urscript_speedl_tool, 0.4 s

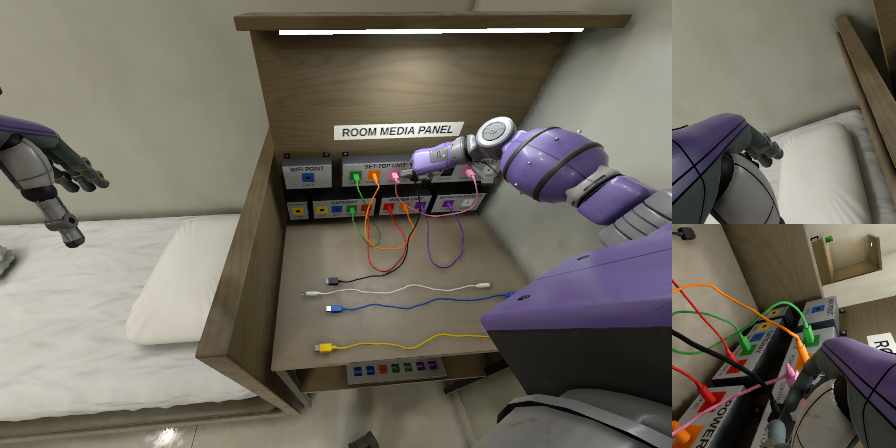R 227 375 559, -7 79 60, -100 -4 -7, 6, tips 24 32 107, 18 61 108, 6 45 62, -10 44 55. L -320 188 216, 0 100 0, 45 0 -89, 96, tips 15 12 123, 21 -106 124, 4 -106 125, -13 -107 122. Base. Head -27 46. Camera 1375, 0 72 70, 100 0 0

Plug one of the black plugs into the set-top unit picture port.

speedl(in_tool([-0.001, -0.001, 0.003, 0.15, 0.00, -0.12]), a=5) # right
rq_move(255) # right
set_thumb([-0.003, -0.002, 0.001]) # right
set_index([0.000, 0.000, 0.000]) # right
set_middle([0.000, 0.000, 0.000]) # right
set_ring([0.000, 0.000, 0.000]) # right
speedl(in_tool([0.000, 0.000, 0.000, 0.00, 0.00, 0.00]), a=5) # left
rq_move(0) # left
set_thumb([0.000, 0.000, 0.000]) # left
set_index([0.000, 0.000, 0.000]) # left
set_middle([0.000, 0.000, 0.000]) # left
set_ring([0.000, 0.000, 0.000]) # left
set_base([0.000, 0.000, 0.000])
set_head([0.00, 0.00])
